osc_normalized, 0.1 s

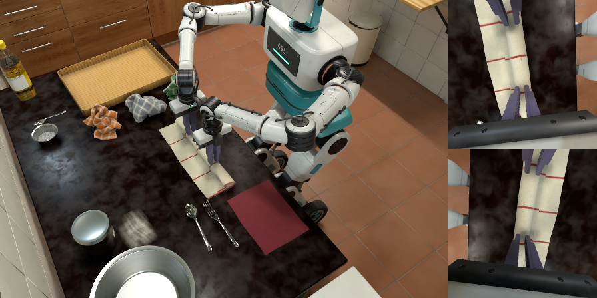R 498 -49 811, 0 1 -100, 100 9 0, 14. L 482 124 811, 1 1 -100, -100 -9 -1, 14. Base. Camera 834 911 1897, -29 -57 -77, -89 45 0

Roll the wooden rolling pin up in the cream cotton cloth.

[0.017, 0.005, -0.002, 0.000, 0.000, 0.000, 0.79, 0.019, 0.000, -0.002, 0.000, 0.000, 0.000, 0.79, 0.000, 0.000, 0.000]
